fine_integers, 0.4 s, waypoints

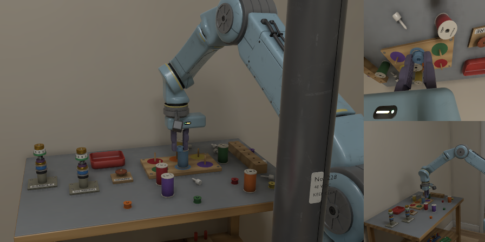R 662 118 897, 0 0 -100, 1 100 0, 19. Base. Camera -416 413 1297, 92 -27 -28, -28 -96 0
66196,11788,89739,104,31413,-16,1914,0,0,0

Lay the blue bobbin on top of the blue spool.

71537,9369,89761,7,31415,-2,1586,-3,-1,0
